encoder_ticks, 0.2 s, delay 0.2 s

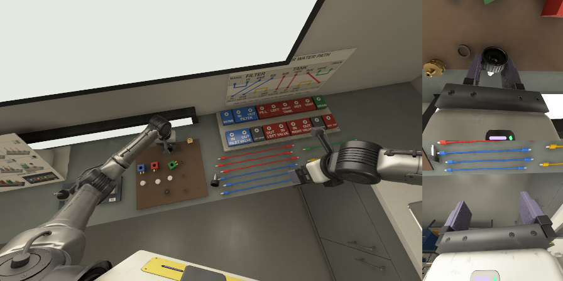R joints -46 138 18 135 84 -38 45, 370 -269 331, 7 5 -100, 52 -85 -1, 94. L joints 20 31 -35 81 44 -92 -141, 445 288 37, -19 -5 -98, -26 96 0, 40. Torso joints 613. Base. Head 12 69. Camera 215 12 836, 36 8 -93, 21 -98 0
1523,3623,2256,3585,3005,1620,2565,94,2279,2404,1645,2974,2551,1005,449,40,613,0,0,2048,2186,2829

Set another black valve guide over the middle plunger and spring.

1522,3623,2256,3586,3003,1620,2567,94,2229,2472,1668,3138,2523,1007,518,1,613,0,0,2048,2186,2829
